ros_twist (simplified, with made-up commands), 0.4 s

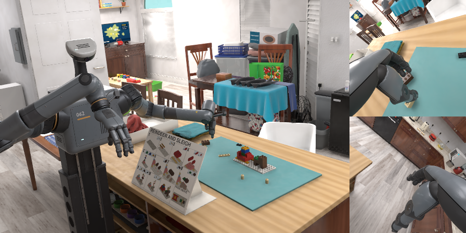R 495 -102 409, 0 0 -100, 100 0 0, 96, tips 17 -13 122, 29 106 123, 6 107 125, -18 107 121. L 61 753 101, 0 0 -100, 74 -67 0, 45, tips 17 -15 123, 26 -77 125, 6 -77 125, -13 -40 66. Base. Camera 1529 -655 862, -75 58 -30, 63 77 -8

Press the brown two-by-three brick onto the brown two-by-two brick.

right_twist: {linear: {x: 0.000, y: 0.000, z: 0.000}, angular: {x: 0.00, y: 0.00, z: 0.00}}
right_gripper: {position: 0.096}
right_thumb: {thumb_x: 0.000, thumb_y: 0.000, thumb_z: 0.000}
right_index: {index_x: 0.000, index_y: 0.000, index_z: 0.000}
right_middle: {middle_x: 0.000, middle_y: 0.000, middle_z: 0.000}
right_ring: {ring_x: 0.000, ring_y: 0.000, ring_z: 0.000}
left_twist: {linear: {x: -0.164, y: 0.009, z: -0.061}, angular: {x: -0.01, y: 0.01, z: 0.42}}
left_gripper: {position: 0.046}
left_thumb: {thumb_x: 0.000, thumb_y: 0.000, thumb_z: 0.000}
left_index: {index_x: 0.000, index_y: 0.000, index_z: 0.000}
left_middle: {middle_x: 0.000, middle_y: 0.000, middle_z: 0.000}
left_ring: {ring_x: 0.000, ring_y: 0.000, ring_z: 0.000}
cmd_vel: {linear: {x: 0.000, y: 0.000}, angular: {z: 0.000}}
